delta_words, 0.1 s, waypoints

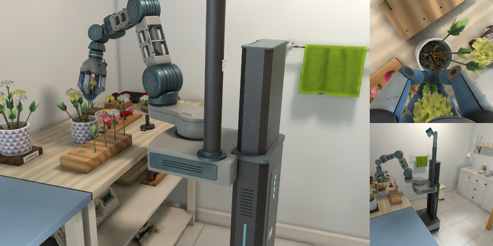R -393 400 1578, -16 96 -23, -97 -12 20, 0, tips 0 -8 155, 8 0 154, 0 9 155, -9 0 155. Base. Camera 1385, 0 31 95, 100 -1 0

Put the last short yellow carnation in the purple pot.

R left 1 down 2 tipaway 1 ccw 1t499515491i480500487m499474480r526500482 B500500499
